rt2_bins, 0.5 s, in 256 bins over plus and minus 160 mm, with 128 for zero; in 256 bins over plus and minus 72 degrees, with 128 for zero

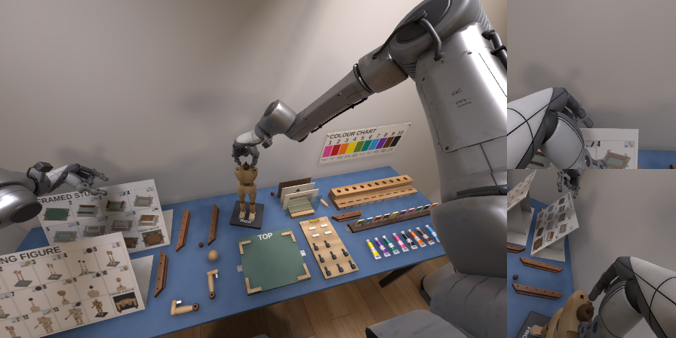R 669 -112 341, 0 -1 -100, 57 82 -1, 21, tips 14 24 134, 16 77 135, 7 47 71, -11 46 63. L 671 376 341, 15 -56 -82, -96 -28 2, 34, tips 13 -16 134, 17 -86 136, 7 -47 80, -11 -43 71. Base. Head -13 42. Camera 137 -18 804, 72 -17 -67, -23 -97 0

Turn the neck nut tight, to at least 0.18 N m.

0 129 127 126 129 128 202 195 128 129 129 128 128 128 127 128 132 128 126 133 128 128 128 128 128 128 170 128 128 128 128 128 128 128 128 128 128 128 128 128 128 128 128 128
